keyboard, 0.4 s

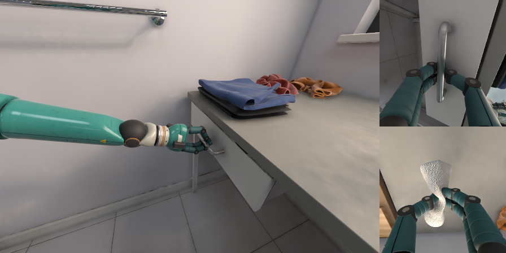R 469 -22 101, -1 100 3, -35 -3 93, 3, tips 0 -15 145, 12 5 146, -12 6 146. L 60 268 344, 88 35 32, 33 -94 12, 0, tips 0 2 142, 12 -1 144, -12 -2 144. Base. Head 14 32. Camera 977, 0 52 85, 100 0 0

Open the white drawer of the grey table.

R> x3 L> a9 s3
